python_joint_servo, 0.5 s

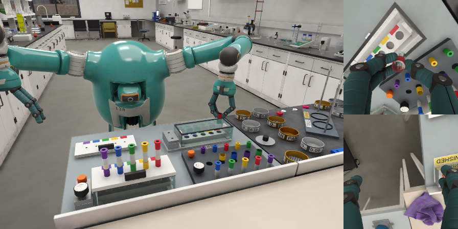R joints 117 76 -66 82 102 -107 -55, 553 -316 237, 1 0 -100, 0 100 0, 126, tips 0 -75 146, 12 74 147, -12 74 147. L joints 117 110 -86 122 -72 86 88, 388 374 135, -2 -4 -100, 63 77 -4, 9, tips 0 13 145, 12 -13 147, -12 -14 146. Torso joints 388. Camera 1217 45 527, -90 14 -41, 15 99 1
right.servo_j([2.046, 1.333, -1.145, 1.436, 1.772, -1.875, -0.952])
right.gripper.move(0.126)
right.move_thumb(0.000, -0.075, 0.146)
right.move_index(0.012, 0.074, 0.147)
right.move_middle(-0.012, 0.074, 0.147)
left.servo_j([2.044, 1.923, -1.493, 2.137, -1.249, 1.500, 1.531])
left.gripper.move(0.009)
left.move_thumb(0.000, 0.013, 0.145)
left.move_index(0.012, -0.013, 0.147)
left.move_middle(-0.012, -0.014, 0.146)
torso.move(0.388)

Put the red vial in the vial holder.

right.servo_j([2.046, 1.333, -1.145, 1.437, 1.772, -1.875, -0.951])
left.servo_j([1.940, 2.012, -1.551, 2.233, -1.323, 1.369, 1.507])
left.gripper.move(0.000)
left.move_thumb(0.000, 0.003, 0.140)
left.move_index(0.012, -0.004, 0.144)
left.move_middle(-0.012, -0.006, 0.143)
